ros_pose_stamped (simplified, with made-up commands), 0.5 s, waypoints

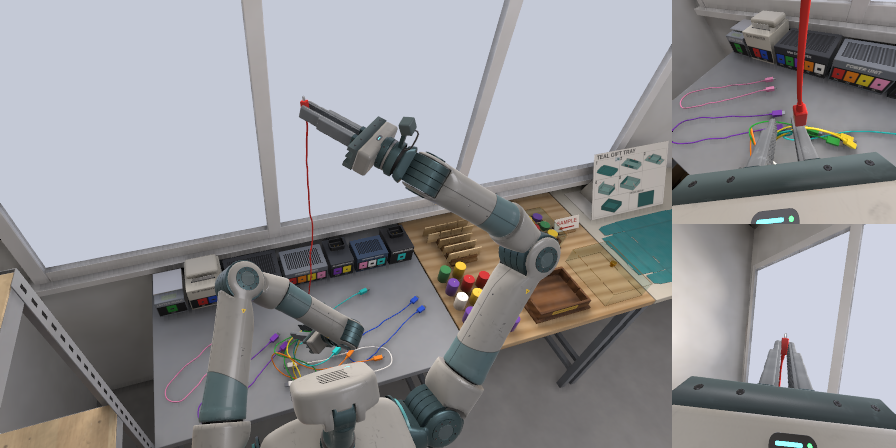R 512 -77 906, 72 66 20, 68 -73 -4, 12. L 512 -32 118, 60 42 -68, 58 -82 0, 27. Base. Camera -217 120 1348, 67 -24 -71, -31 -95 3
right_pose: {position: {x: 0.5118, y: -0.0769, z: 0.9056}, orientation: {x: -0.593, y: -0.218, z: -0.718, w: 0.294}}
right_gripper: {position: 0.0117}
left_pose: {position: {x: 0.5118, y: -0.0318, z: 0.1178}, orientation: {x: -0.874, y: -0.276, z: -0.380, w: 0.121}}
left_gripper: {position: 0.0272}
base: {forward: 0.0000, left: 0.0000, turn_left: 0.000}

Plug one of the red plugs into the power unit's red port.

right_pose: {position: {x: 0.5119, y: -0.0770, z: 0.9056}, orientation: {x: -0.592, y: -0.218, z: -0.718, w: 0.293}}
right_gripper: {position: 0.0004}
left_pose: {position: {x: 0.4886, y: -0.0479, z: 0.1442}, orientation: {x: -0.874, y: -0.276, z: -0.380, w: 0.121}}
left_gripper: {position: 0.0271}
base: {forward: -0.0006, left: 0.0006, turn_left: 0.001}
